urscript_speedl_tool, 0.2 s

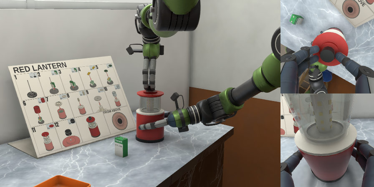R 41 379 1299, -78 31 53, 56 0 83, 89, tips 0 -53 146, 12 53 146, -12 53 146. L 35 244 1303, -3 98 -17, 15 17 97, 34, tips 0 26 145, 12 -25 147, -12 -25 146. Base. Camera 1095, 0 21 98, 100 0 0

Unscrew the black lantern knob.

speedl(in_tool([0.000, 0.000, 0.000, 0.00, 0.00, 0.00]), a=5) # right
rq_move(106) # right
set_thumb([0.000, 0.000, 0.000]) # right
set_index([0.000, 0.000, 0.000]) # right
set_middle([0.000, 0.000, 0.000]) # right
speedl(in_tool([-0.007, 0.000, 0.001, -0.06, 0.35, 2.18]), a=5) # left
rq_move(183) # left
set_thumb([0.000, 0.005, 0.000]) # left
set_index([0.000, 0.000, 0.000]) # left
set_middle([0.000, -0.005, 0.000]) # left
set_base([0.000, 0.000, 0.00])
